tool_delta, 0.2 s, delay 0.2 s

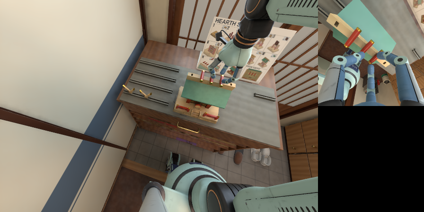R 253 376 309, 5 100 0, 100 -5 -8, 34, tips 0 -26 147, 21 12 146, -21 12 146. Base. Camera 641, 0 91 42, 100 0 0

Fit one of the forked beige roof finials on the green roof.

R500454497501501447499t500501500i500500500m500500500 B500500500
